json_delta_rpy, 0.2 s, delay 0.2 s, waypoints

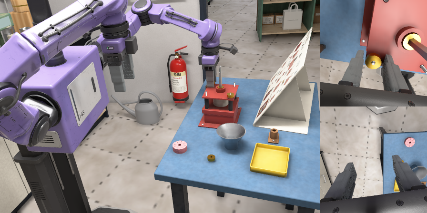R 340 -152 368, 0 0 -100, 0 100 0, 66. L 522 305 139, 0 0 -100, -14 -99 0, 36. Base. Camera 634 -855 710, -24 83 -50, 97 22 -11

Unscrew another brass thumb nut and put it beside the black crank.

{"right": {"position": {"x": 0.1, "y": 0.6, "z": 0.2}, "rotation": {"roll": 0.0, "pitch": -0.1, "yaw": 0.2}}, "left": {"position": {"x": 0.1, "y": -0.6, "z": -0.7}, "rotation": {"roll": 0.0, "pitch": 0.0, "yaw": 17.1}, "grip": 0.00}}
